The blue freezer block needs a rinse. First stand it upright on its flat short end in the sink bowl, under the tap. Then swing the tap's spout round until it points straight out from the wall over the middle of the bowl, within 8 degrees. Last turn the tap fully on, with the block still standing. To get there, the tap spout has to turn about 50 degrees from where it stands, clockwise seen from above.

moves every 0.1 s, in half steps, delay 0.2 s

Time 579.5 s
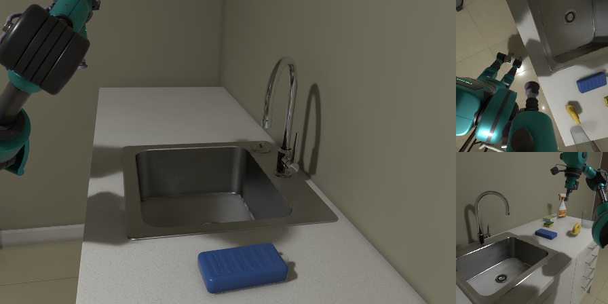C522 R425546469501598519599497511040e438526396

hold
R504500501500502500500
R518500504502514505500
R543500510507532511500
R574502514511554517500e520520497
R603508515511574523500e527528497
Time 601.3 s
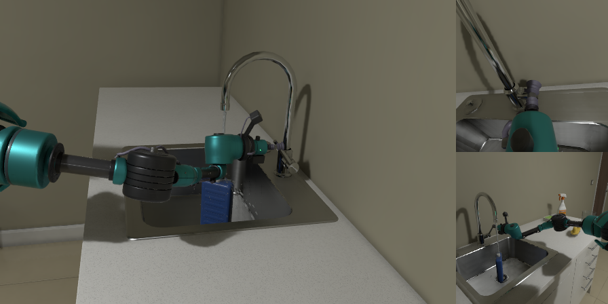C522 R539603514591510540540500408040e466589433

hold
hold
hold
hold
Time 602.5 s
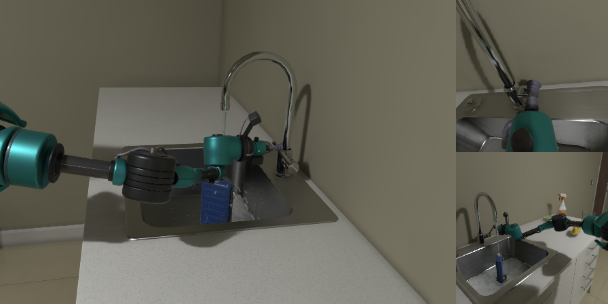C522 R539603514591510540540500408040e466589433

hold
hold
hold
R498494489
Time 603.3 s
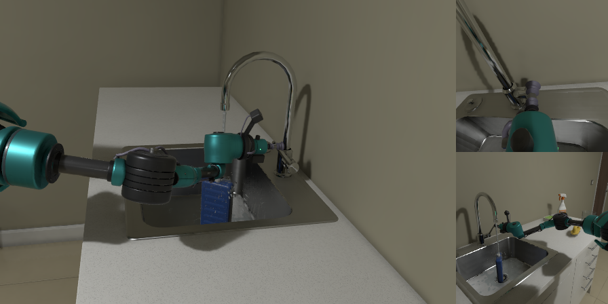C522 R539599510590515540541500409040e467586427

R474452478487500529500
R473454480487500529500
R473454480486500531500
R473454480486500531500
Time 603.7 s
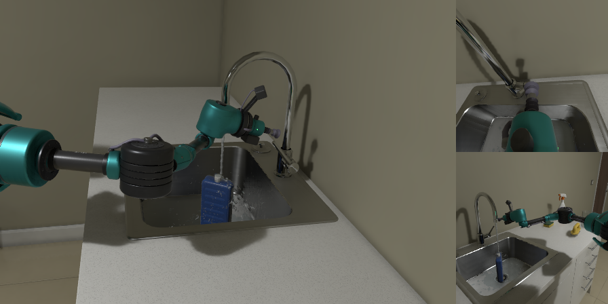C522 R533587504584538538541500409040e467577420

R473456480487500529500
R478464483488500526500
R483472489491500518500
R489482494496500511500
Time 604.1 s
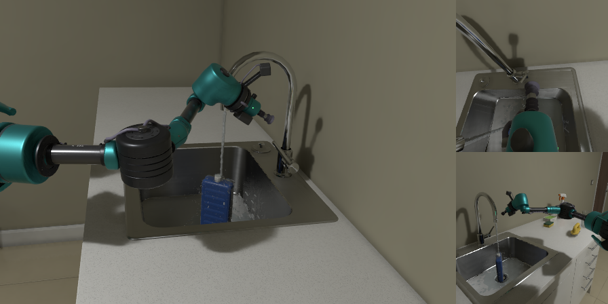C522 R528578500573559533541500409040e467571420

R495490496497500508500
hold
hold
hold
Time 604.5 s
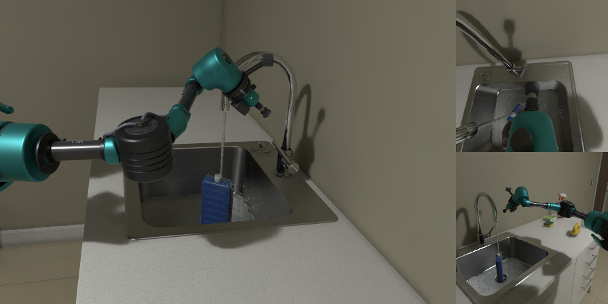C522 R526575499570564532541500409040e467570421

hold
hold
hold
hold
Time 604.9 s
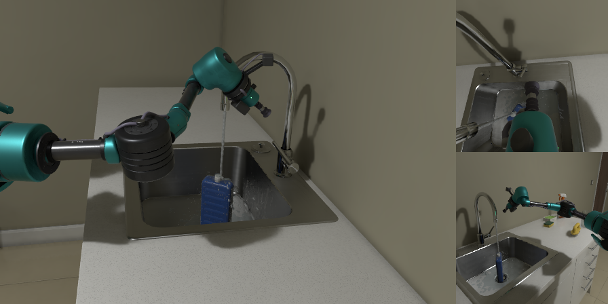C522 R526575499570564532541500409040e467570421

hold
hold
hold
hold
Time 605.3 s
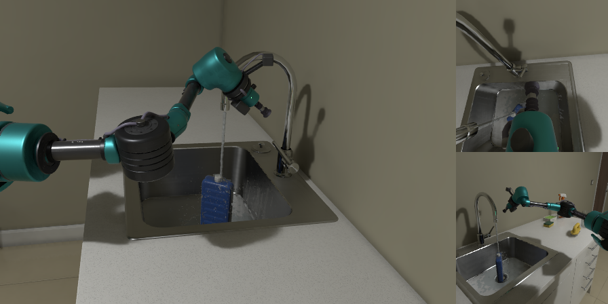C522 R526575499570564532541500409040e467570421

hold
hold
hold
hold
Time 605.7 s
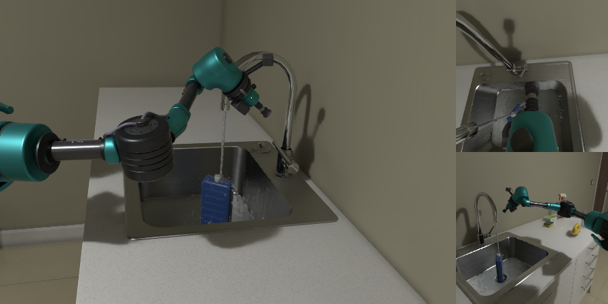C522 R526575499570564532541500409040e467570421

hold
hold
hold
hold
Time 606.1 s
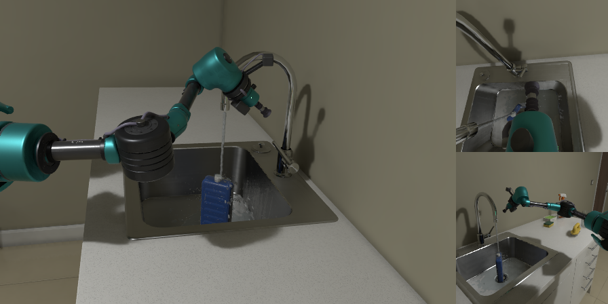C522 R526575499570564532541500409040e467570421

hold
hold
hold
hold
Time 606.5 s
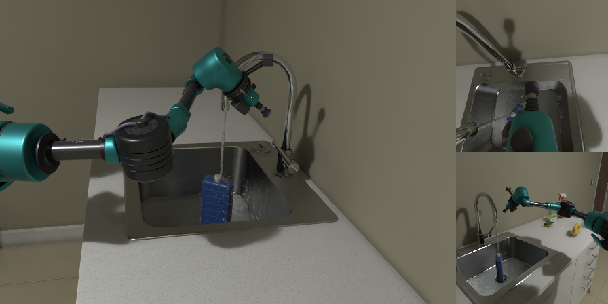C522 R526575499570564532541500409040e467570421

hold
hold
hold
hold
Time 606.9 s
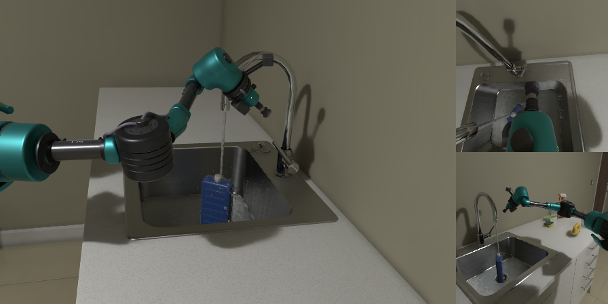C522 R526575499570564532541500409040e467570421

done
